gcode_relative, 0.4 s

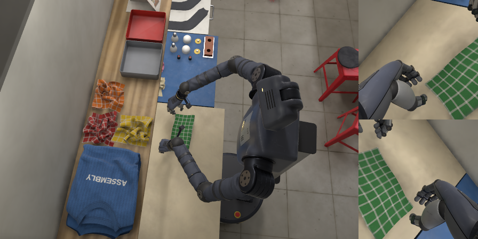R 461 -272 78, -25 -5 -97, 85 46 -24, 30, tips 15 24 124, 21 69 126, 4 70 125, -13 71 122, -27 72 110. L 458 -29 76, -25 -3 -97, -95 18 24, 31, tips 15 -24 124, 21 -70 125, 4 -70 125, -13 -70 121, -28 -72 109. Base. Camera 322 505 1784, 6 -39 -92, -98 -19 1

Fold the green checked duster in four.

T1 G91 G1 X-1.2 Y-0.6 Z-0.4 A0.0 B0.0 C0.0 S30.3
T2 G91 G1 X0.2 Y-0.9 Z0.2 A0.0 B0.0 C0.0 S31.5
M100 (base) 39.1 -2.4 -7.0
